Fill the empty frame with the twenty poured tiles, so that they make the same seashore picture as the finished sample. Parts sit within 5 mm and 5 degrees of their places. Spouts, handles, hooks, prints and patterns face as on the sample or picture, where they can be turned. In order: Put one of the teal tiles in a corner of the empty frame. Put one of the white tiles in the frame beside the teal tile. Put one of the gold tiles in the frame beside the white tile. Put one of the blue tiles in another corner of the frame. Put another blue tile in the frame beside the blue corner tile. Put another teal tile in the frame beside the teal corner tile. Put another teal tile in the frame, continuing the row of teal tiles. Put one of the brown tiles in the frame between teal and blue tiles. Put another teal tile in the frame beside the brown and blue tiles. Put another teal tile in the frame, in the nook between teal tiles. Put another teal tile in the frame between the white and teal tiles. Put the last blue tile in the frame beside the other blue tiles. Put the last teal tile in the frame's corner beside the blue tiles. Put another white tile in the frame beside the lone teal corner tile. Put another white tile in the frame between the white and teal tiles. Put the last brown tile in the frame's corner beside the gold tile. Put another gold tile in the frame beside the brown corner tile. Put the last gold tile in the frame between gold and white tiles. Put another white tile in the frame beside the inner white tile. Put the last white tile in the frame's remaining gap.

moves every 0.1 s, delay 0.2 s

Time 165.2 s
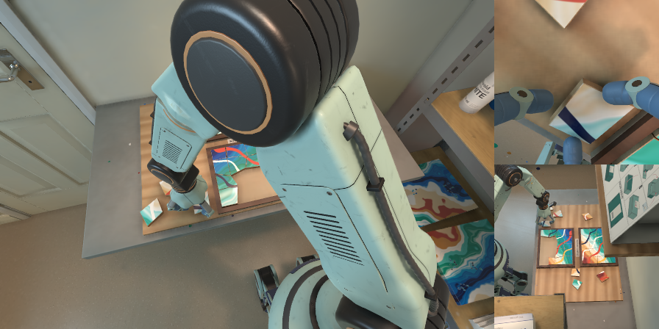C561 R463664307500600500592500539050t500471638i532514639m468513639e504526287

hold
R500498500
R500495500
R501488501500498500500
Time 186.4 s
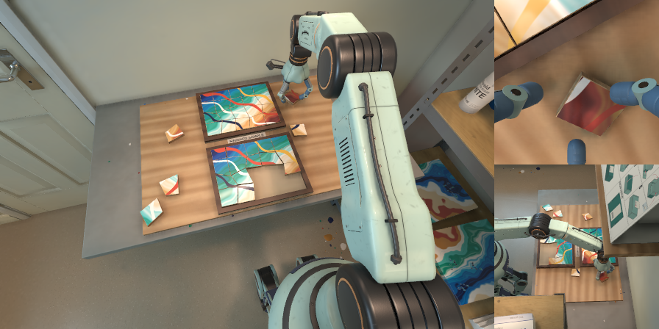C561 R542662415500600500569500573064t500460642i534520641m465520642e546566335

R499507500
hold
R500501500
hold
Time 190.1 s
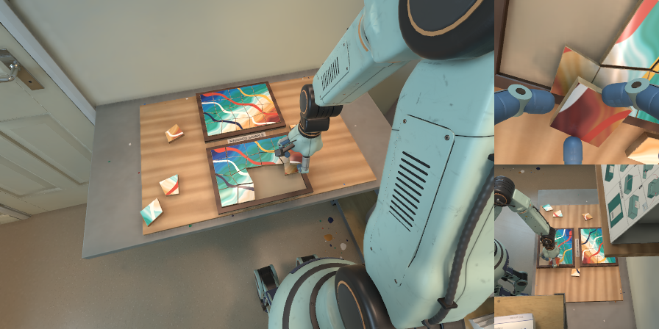C561 R540655334500600501488499599049t500471637i531514638m469514639e544514291

R500508486499495500500
R500503496
hold
R500500500
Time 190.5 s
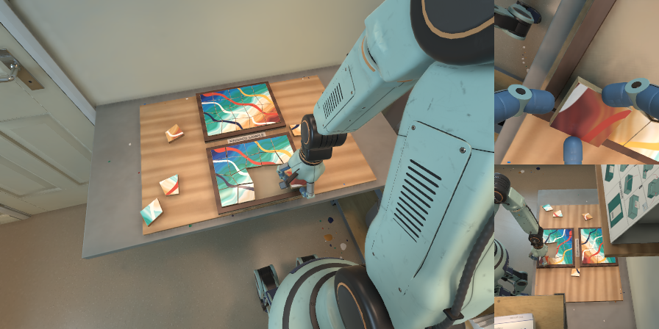C561 R540658323500600500476500597049t500471637i531514638m469514639e544514291

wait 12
R499501500
R499502500501500500500
R499504500
R500505500
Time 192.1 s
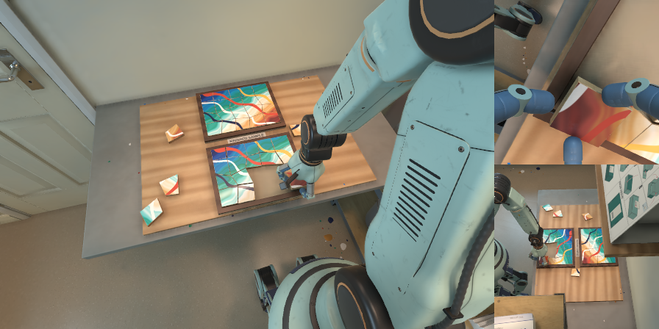C561 R539659323500600500476500597049t500471637i531514638m469514639e543514291

R501506500
R501506500
R501505500
R501504500
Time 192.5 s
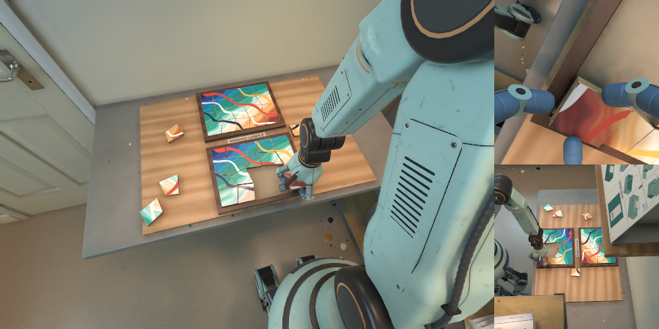C561 R539661323500600501476500597049t500471637i531514638m469514639e543515293

R500503500
hold
hold
hold
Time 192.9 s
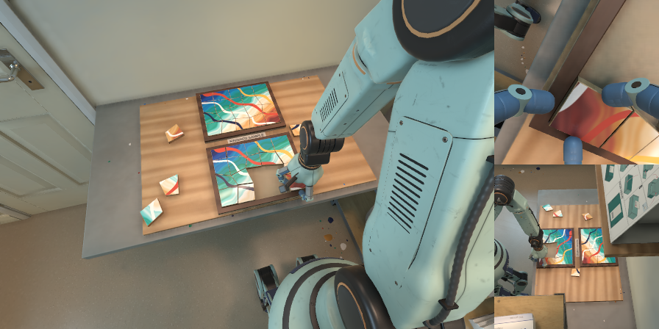C561 R540663323500600501476500597048t500471637i531514638m469514639e543517295

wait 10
R500500499
R501500498t500499500i494500499m506500499
Rt500494503i500503501m501503501
Rt500491504i503505502m497505502
R500499500t500492504i503505503m497505502
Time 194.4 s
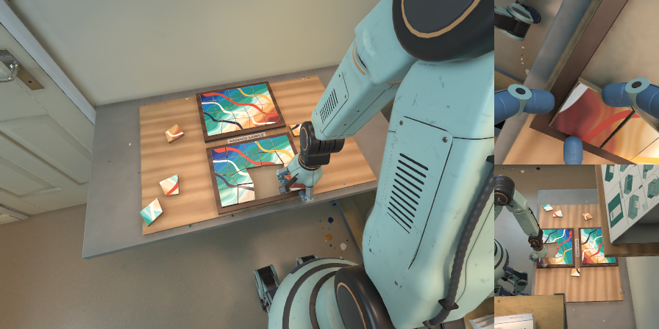C561 R540663322500600501476499597050t500469637i531515639m469515639e543516295

R500497500i504505502m496505502
R500494500i502502501m498502501
R500492500m500501500
R500495499
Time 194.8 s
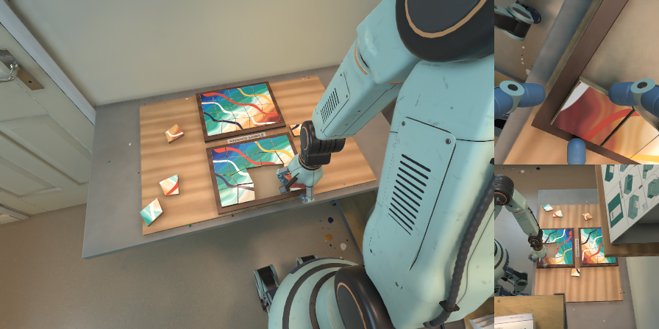C561 R540662322500600501476499597062t500462641i534520641m466520641e543516294

R500498500t500499500
hold
hold
R493494503500502499500t500501498i498499498m501499498
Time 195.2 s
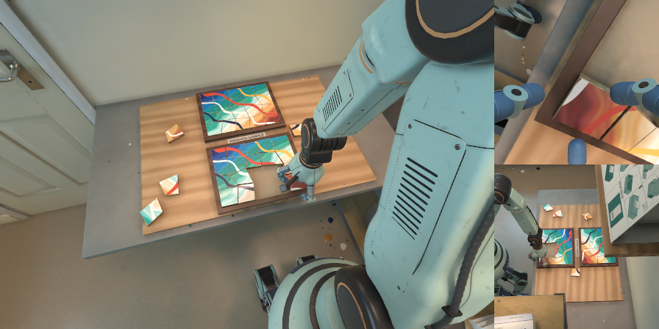C561 R540660322500600501476499597062t500461641i534520641m466520641e543515292

R484488507500505500500t500503499i496497499m504497499
R469488513500509500500t500501498i499499498m501499498
R457493519500512500500t500502500i497498499m503498499
R447497525500515500500t500505499i494497498m506497498
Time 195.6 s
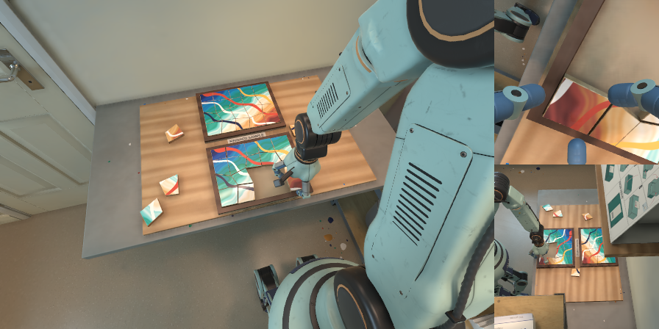C561 R533656325501600501483499599057t500463640i532518640m468518640e541514289

R441499527500517501500t500499500i501501500m499501500
R438500528500518501500t500498500
R439500528500518501500
R439500528500517501500
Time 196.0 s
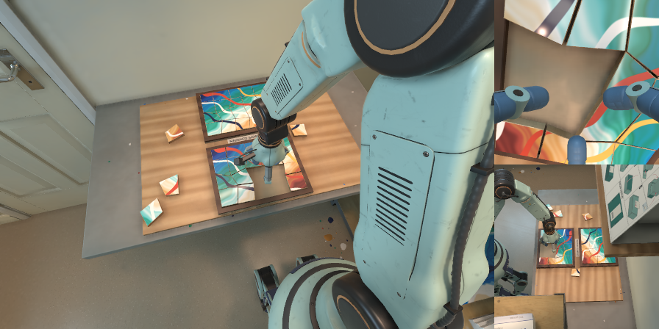C561 R512655335501600501503499600053t500464639i530517639m471517639e534517293

R439500528500517501500m499500500
R438500529500518501500
R440500528501517501500
R439500528501517501500
